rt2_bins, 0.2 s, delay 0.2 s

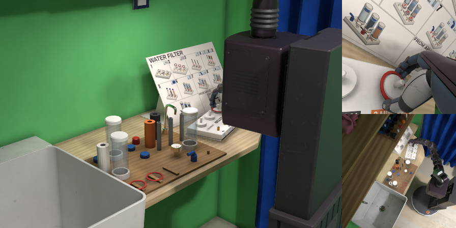R 495 -568 51, 1 0 -100, 93 -38 1, 51, tips 13 7 105, 20 71 105, 5 70 105, -8 34 54, -18 33 49. Base. Camera -425 1012 733, 55 -75 -36, -81 -59 0

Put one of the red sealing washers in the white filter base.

0 128 128 128 128 128 128 106 128 129 128 128 128 128 128 128 128 128 128 128 128 128 128 128 128 128
